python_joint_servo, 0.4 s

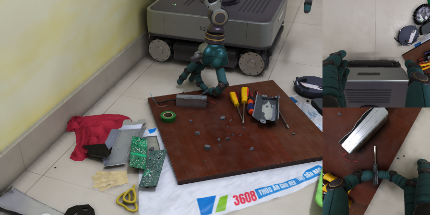R joints 100 117 28 58 32 -29 57, 103 -521 26, -6 -12 -99, -88 48 0, 12, tips 0 -24 207, 37 146 221, 0 16 210, -37 146 221. L joints -8 96 0 96 67 -22 33, 449 -46 338, 0 0 -100, 0 -100 0, 202, tips 0 120 232, 37 -117 234, 0 -117 234, -37 -117 234. Torso joints 22. Camera 573 -2116 963, -34 78 -52, 92 39 -3
right.servo_j([1.751, 2.038, 0.495, 1.016, 0.564, -0.509, 0.992])
right.gripper.move(0.012)
right.move_thumb(0.000, -0.024, 0.207)
right.move_index(0.037, 0.146, 0.221)
right.move_middle(0.000, 0.016, 0.210)
right.move_ring(-0.037, 0.146, 0.221)
left.servo_j([-0.142, 1.669, 0.007, 1.680, 1.173, -0.385, 0.576])
left.gripper.move(0.202)
left.move_thumb(0.000, 0.120, 0.232)
left.move_index(0.037, -0.117, 0.234)
left.move_middle(0.000, -0.117, 0.234)
left.move_ring(-0.037, -0.117, 0.234)
torso.move(0.022)

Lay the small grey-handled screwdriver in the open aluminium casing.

right.servo_j([1.789, 1.973, 0.498, 1.155, 0.522, -0.573, 1.030])
right.gripper.move(0.000)
right.move_thumb(0.000, -0.020, 0.206)
right.move_index(0.037, 0.140, 0.225)
right.move_middle(0.000, 0.011, 0.208)
right.move_ring(-0.037, 0.140, 0.225)
